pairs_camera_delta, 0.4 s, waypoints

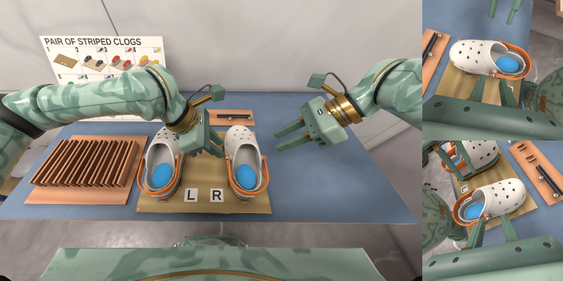R 185 0 376, -59 44 67, 21 -72 66, 36. L 21 18 374, 58 47 67, 3 81 -59, 30. Base. Head 0 55. Camera 457, 0 -57 -82

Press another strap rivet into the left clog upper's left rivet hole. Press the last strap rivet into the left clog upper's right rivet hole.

R: position x=-2 y=-29 z=+34 rotation rx=-16.4 ry=+14.0 rz=+25.7 grip=+8 | L: position x=+9 y=-34 z=+21 rotation rx=-14.6 ry=-12.7 rz=-22.8 grip=+14 | base forward=+0 left=+0 turn_left=+0.0
